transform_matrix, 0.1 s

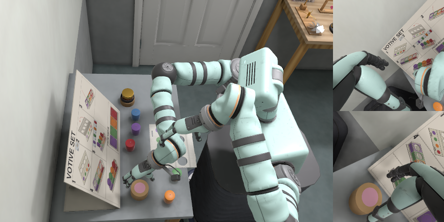R 528 116 891, -2 2 -100, 99 11 -2, 77, tips 13 -5 105, 20 84 105, 5 84 105. L 434 131 1194, 0 0 -100, -100 0 0, 81, tips 13 10 103, 18 -89 104, 3 -90 105. Camera 610 512 1881, -18 -56 -81, -98 14 12
right matrix: -0.111 0.994 -0.021 0.528 0.994 0.111 0.019 0.116 0.022 -0.018 -1.000 0.891; gripper: 0.077; thumb: 0.013 -0.005 0.105; index: 0.020 0.084 0.105; middle: 0.005 0.084 0.105
left matrix: 0.001 -1.000 -0.002 0.434 -1.000 -0.001 0.000 0.131 0.000 0.002 -1.000 1.194; gripper: 0.081; thumb: 0.013 0.010 0.103; index: 0.018 -0.089 0.104; middle: 0.003 -0.090 0.105

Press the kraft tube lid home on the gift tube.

right matrix: -0.128 0.992 -0.007 0.527 0.992 0.128 0.006 0.120 0.007 -0.006 -1.000 0.864; index: 0.020 0.085 0.105; middle: 0.005 0.085 0.105
left matrix: 0.001 -1.000 -0.003 0.434 -1.000 -0.001 0.002 0.131 -0.002 0.003 -1.000 1.194
